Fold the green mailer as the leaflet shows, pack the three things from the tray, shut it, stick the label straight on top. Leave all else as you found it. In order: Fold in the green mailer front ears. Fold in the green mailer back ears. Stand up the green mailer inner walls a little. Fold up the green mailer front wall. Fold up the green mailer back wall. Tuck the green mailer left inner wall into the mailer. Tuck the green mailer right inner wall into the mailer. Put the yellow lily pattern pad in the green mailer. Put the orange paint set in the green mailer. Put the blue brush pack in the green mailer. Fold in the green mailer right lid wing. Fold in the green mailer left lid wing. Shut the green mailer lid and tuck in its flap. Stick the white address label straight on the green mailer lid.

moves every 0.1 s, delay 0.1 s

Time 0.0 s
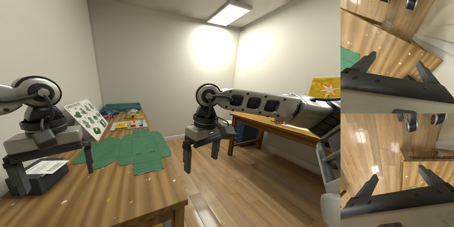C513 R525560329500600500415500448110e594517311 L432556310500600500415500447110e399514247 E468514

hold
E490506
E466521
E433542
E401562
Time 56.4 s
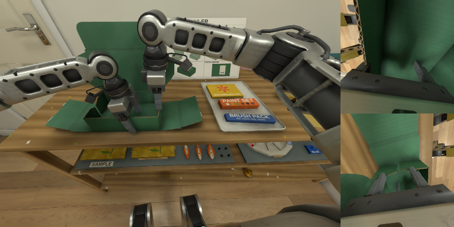C545 R490567333499600502503502400065e560523317 L467583323517598498498502600096e397532284 E492546

hold
hold
hold
R500516499 L500506500494500500511
L500497500
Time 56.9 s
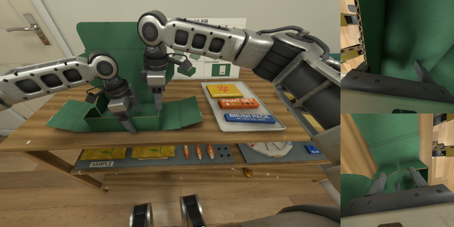C545 R490567333499600501503501400064e560523318 L467583323517598498498502600096e397532285 E492546

L500479502
L501461501
L501452499
L496455500499498500483
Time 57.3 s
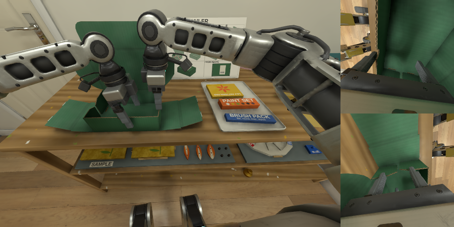C545 R490567333499600501503501400064e560523317 L467571323517598494498507600107e399528285 E492546

L475468503500488504500e490480490
L453481505500478507467e479483480
L442487506500473508500
L441489507500472508484
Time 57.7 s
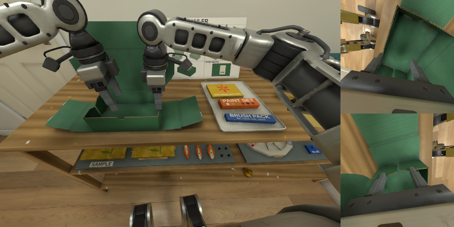C545 R490567333499600501503501400064e560523317 L453558324512599497475505597074e395520281 E492546

L441490507499471508500
L442493506498469506482
L443499505497467501500
L444505505497465496483e482503475
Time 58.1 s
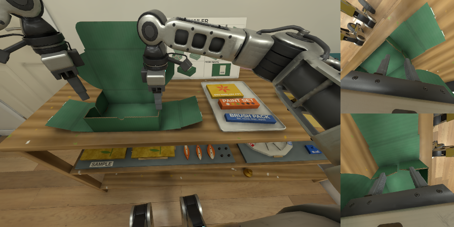C545 R490567333499600501503501400064e560523317 L428554326503600499434503575040e386518271 E492546

L444509505496464494500
L445509505496464493485
L445510505496464493500
L447513505497466493495
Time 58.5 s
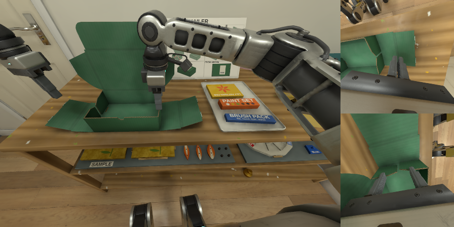C545 R490567333499600501503501400064e560523317 L403557327514599498405514529004e379521262 E492546

L457527504498476495500
L468538502499486498500
L483528502499494500500
L494510501
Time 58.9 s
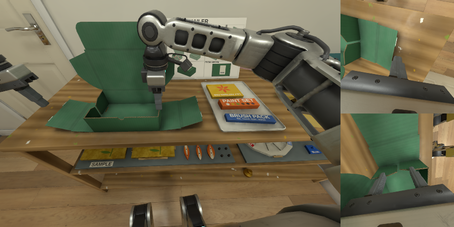C545 R490567333499600501503501400064e560523317 L386569328521598501402521497000e376525257 E492546

hold
hold
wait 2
L500501502
L500502503
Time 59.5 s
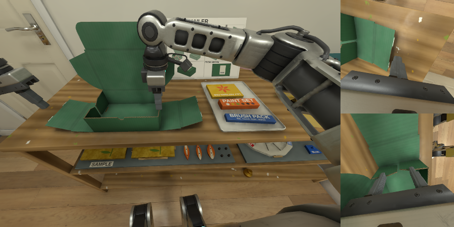C545 R490567333499600501503501400064e560523317 L386570328521598501402521497000e376526257 E492546

hold
hold
L500501501
hold
L502512502500500497500
